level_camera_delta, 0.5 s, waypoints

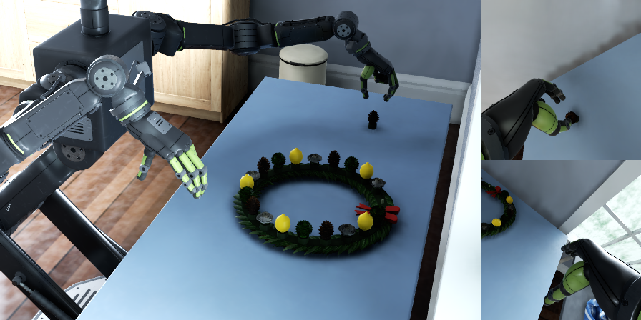R -114 699 1138, 0 100 0, 95 0 -31, 96, tips 15 -12 123, 21 106 124, 4 106 125, -13 107 122, -28 104 102. L 402 880 1911, 0 100 -2, -99 0 13, 41, tips 15 -18 124, 23 -75 126, 7 -75 125, -10 -40 66, -22 -39 59. Base. Camera 1775, 1 50 87, 100 -2 0

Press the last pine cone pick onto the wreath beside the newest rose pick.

R500500500 L503522519500498500499t500500500i500500500m499499500r500500500l500500499 B500500500
